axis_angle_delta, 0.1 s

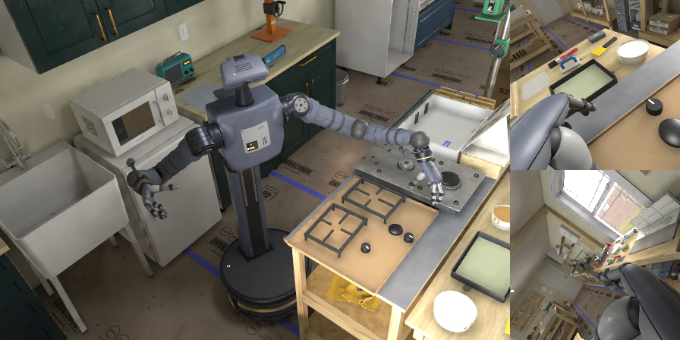R 327 -440 1259, 67 74 7, 74 -67 -1, 96, tips 15 -12 123, 21 106 124, 4 106 125, -13 107 122, -28 104 102. L 587 504 985, 3 -28 -96, -99 -15 1, 96, tips 15 12 123, 24 -104 125, 6 -106 125, -10 -40 66, -22 -39 60. Base. Camera 1506 -578 2269, -72 29 -63, 45 89 -11

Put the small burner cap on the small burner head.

right position: 0.0 0.0 0.0
left position: 0.8 -2.1 -0.6; rotation: -0.20 -0.02 -0.98 8.9; thumb: 0.0 0.0 0.0; index: 0.0 -0.1 0.0; middle: 0.0 0.0 0.0; ring: 0.0 0.0 0.0; little: 0.0 0.0 0.0
base: 0.0 0.0 0.0
